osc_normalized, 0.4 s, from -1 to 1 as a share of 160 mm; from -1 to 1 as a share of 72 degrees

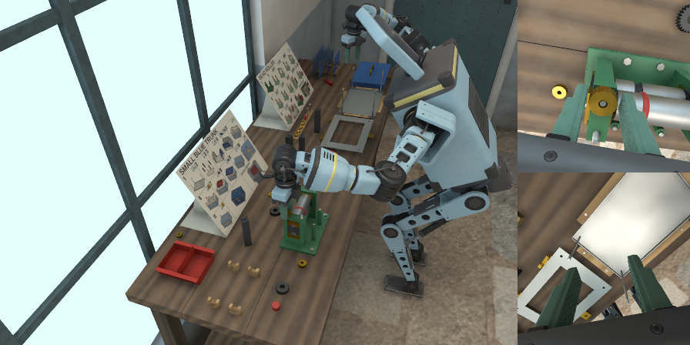R 432 -298 255, 0 0 -100, -57 -82 0, 50. L 429 671 151, 0 0 -100, -6 -100 0, 34. Base. Camera 90 1572 1083, 33 -71 -62, -92 -37 -7

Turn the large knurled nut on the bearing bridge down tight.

[0.000, 0.000, 0.000, 0.000, 0.000, 0.000, 0.10, 0.000, 0.000, 0.000, 0.000, 0.000, 0.025, 0.76, 0.000, 0.000, 0.000]
